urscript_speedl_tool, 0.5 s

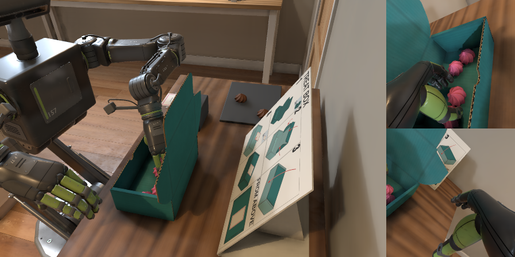R -257 451 359, 21 98 -3, 97 -21 -14, 96, tips 15 -12 123, 21 106 124, 4 106 125, -13 107 122, -28 104 102. L -125 603 602, 0 100 -1, -39 1 92, 52, tips 15 -13 125, 21 -80 125, 4 -80 125, -12 -80 121, -28 -83 109. Base. Camera 636, -3 62 79, 100 5 0

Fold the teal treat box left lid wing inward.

speedl(in_tool([0.000, 0.000, 0.000, 0.00, 0.00, 0.00]), a=5) # right
rq_move(0) # right
set_thumb([0.000, 0.000, 0.000]) # right
set_index([0.000, 0.000, 0.000]) # right
set_middle([0.000, 0.000, 0.000]) # right
set_ring([0.000, 0.000, 0.000]) # right
set_little([0.000, 0.000, 0.000]) # right
speedl(in_tool([0.015, 0.013, -0.161, 0.00, 0.00, 0.00]), a=5) # left
rq_move(117) # left
set_thumb([0.000, 0.000, 0.000]) # left
set_index([0.000, 0.000, 0.000]) # left
set_middle([0.000, 0.000, 0.000]) # left
set_ring([0.000, 0.000, 0.000]) # left
set_little([0.000, 0.000, 0.000]) # left
set_base([0.000, 0.000, 0.000])
